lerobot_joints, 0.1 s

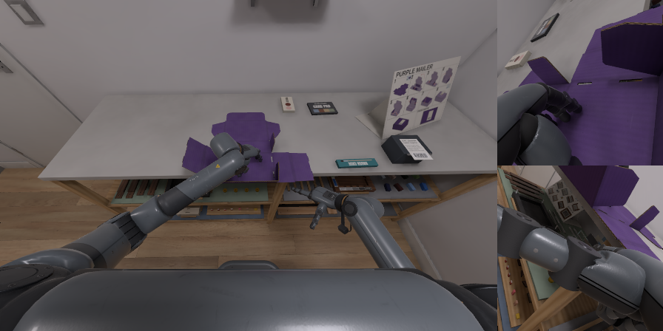R joints -26 35 -6 120 58 -49 -41, 392 -263 733, 11 11 -99, 72 68 16, 71, tips 125 4 34, 33 143 97, 6 40 64, -13 37 59. L joints 25 25 -47 104 27 -65 14, 530 -4 819, -1 2 -100, -73 69 2, 96, tips 17 13 122, 29 -106 123, 6 -108 124, -18 -107 121. Torso joints 662. Base. Head 0 55. Camera 120 0 1406, 58 0 -82, 0 -100 0
{"right_j1.pos": -26.4, "right_j2.pos": 34.7, "right_j3.pos": -6.4, "right_j4.pos": 119.9, "right_j5.pos": 57.7, "right_j6.pos": -48.6, "right_j7.pos": -41.0, "right_grip.pos": 74, "right_thumb_x.pos": 124.5, "right_thumb_y.pos": 4.3, "right_thumb_z.pos": 33.8, "right_index_x.pos": 33.3, "right_index_y.pos": 142.9, "right_index_z.pos": 96.7, "right_middle_x.pos": 5.6, "right_middle_y.pos": 40.4, "right_middle_z.pos": 64.2, "right_ring_x.pos": -13.0, "right_ring_y.pos": 37.3, "right_ring_z.pos": 59.4, "left_j1.pos": 24.8, "left_j2.pos": 25.4, "left_j3.pos": -47.0, "left_j4.pos": 104.4, "left_j5.pos": 26.8, "left_j6.pos": -65.0, "left_j7.pos": 14.4, "left_grip.pos": 100, "left_thumb_x.pos": 16.7, "left_thumb_y.pos": 12.6, "left_thumb_z.pos": 121.7, "left_index_x.pos": 29.1, "left_index_y.pos": -106.1, "left_index_z.pos": 123.2, "left_middle_x.pos": 5.6, "left_middle_y.pos": -107.6, "left_middle_z.pos": 124.5, "left_ring_x.pos": -18.0, "left_ring_y.pos": -106.9, "left_ring_z.pos": 121.0, "t1.pos": 662.2, "forward.pos": 0.0, "left.pos": 0.0, "turn_left.pos": 0.0, "pan.pos": -0.1, "tilt.pos": 55.0}

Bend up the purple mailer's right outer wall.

{"right_j1.pos": -22.8, "right_j2.pos": 32.7, "right_j3.pos": -7.2, "right_j4.pos": 117.7, "right_j5.pos": 55.3, "right_j6.pos": -49.2, "right_j7.pos": -39.1, "right_grip.pos": 74, "right_thumb_x.pos": 124.5, "right_thumb_y.pos": 4.1, "right_thumb_z.pos": 33.6, "right_index_x.pos": 33.3, "right_index_y.pos": 145.2, "right_index_z.pos": 93.5, "right_middle_x.pos": 5.6, "right_middle_y.pos": 40.0, "right_middle_z.pos": 64.6, "right_ring_x.pos": -12.6, "right_ring_y.pos": 36.9, "right_ring_z.pos": 59.8, "left_j1.pos": 25.2, "left_j2.pos": 25.1, "left_j3.pos": -47.2, "left_j4.pos": 103.5, "left_j5.pos": 27.4, "left_j6.pos": -65.7, "left_j7.pos": 14.3, "left_grip.pos": 100, "left_thumb_x.pos": 16.5, "left_thumb_y.pos": 12.7, "left_thumb_z.pos": 121.6, "left_index_x.pos": 29.2, "left_index_y.pos": -105.9, "left_index_z.pos": 123.3, "left_middle_x.pos": 5.6, "left_middle_y.pos": -109.7, "left_middle_z.pos": 124.8, "left_ring_x.pos": -17.9, "left_ring_y.pos": -107.1, "left_ring_z.pos": 120.9, "t1.pos": 661.9, "forward.pos": 0.0, "left.pos": 0.0, "turn_left.pos": 0.0, "pan.pos": -0.1, "tilt.pos": 54.9}
